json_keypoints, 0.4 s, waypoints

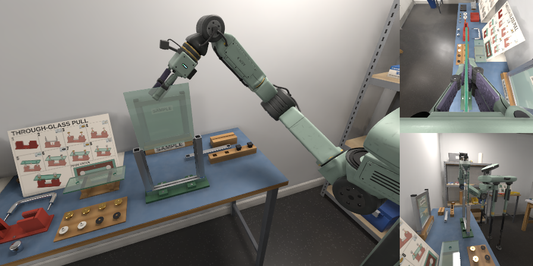R 654 448 427, 15 73 -67, 98 -20 0, 5. Base. Camera 87 570 616, 78 -35 -52, -45 -89 -8
{"arm": {"points": [636.6, 360.3, 507.7, 641.9, 450.2, 427.5, 666.2, 445.3, 427.4]}, "base": [0.0, 0.0, 0.000]}

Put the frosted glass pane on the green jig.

{"arm": {"points": [635.9, 359.7, 365.6, 643.7, 449.3, 285.6, 663.3, 445.4, 285.5]}, "base": [0.0, 0.1, 0.000]}
